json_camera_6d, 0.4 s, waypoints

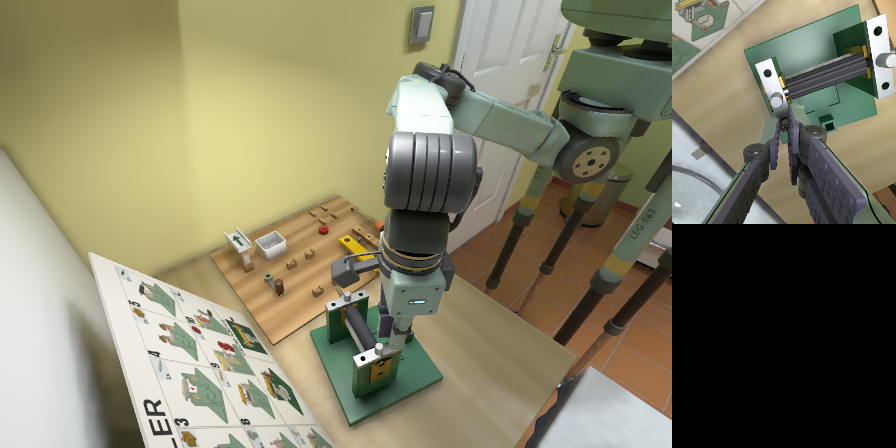R 81 147 434, 1 78 62, -7 -62 78, 7. Base. Camera 532, -1 -78 -62
{"arm": {"position": [0.081, 0.147, 0.434], "rotation": [-0.998, 0.048, -0.045, -0.066, -0.619, 0.782], "gripper": 0.007}, "base": [0.000, 0.000, 0.000]}

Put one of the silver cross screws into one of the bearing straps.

{"arm": {"position": [0.081, 0.155, 0.440], "rotation": [-0.998, 0.048, -0.045, -0.066, -0.619, 0.782], "gripper": 0.006}, "base": [0.000, 0.000, 0.000]}
